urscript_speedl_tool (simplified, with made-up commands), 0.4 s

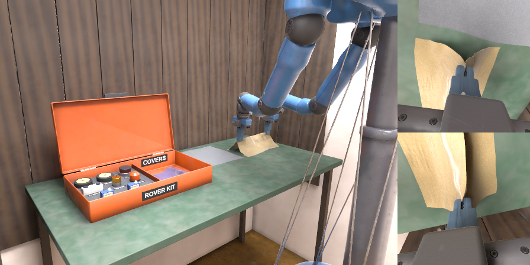R 417 413 1703, -8 99 9, -65 -12 75, 2. L 228 414 1539, -7 99 9, -65 -11 75, 2. Base. Camera 492, 0 24 97, 100 -1 0

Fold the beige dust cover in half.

right: speedl(in_tool([0.001, 0.023, -0.116, -0.33, 0.00, 0.02]), a=5)
right: rq_move(241)
left: speedl(in_tool([0.001, 0.022, -0.114, -0.32, 0.01, 0.00]), a=5)
left: rq_move(255)
set_base([0.000, 0.000, 0.000])
